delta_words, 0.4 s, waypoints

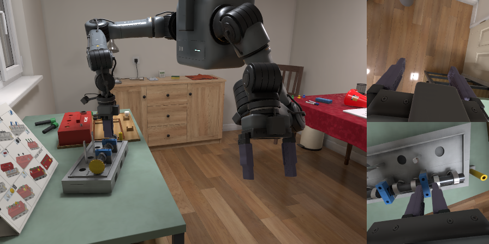R -294 382 1037, 0 100 1, -1 -1 100, 20. L 186 284 533, 5 90 -44, -95 -9 -29, 94. Base. Camera 511, 0 31 95, 100 -1 0

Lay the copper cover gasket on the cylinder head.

R left 9 down 1 away 93 cw 17 L right 0 B500500500
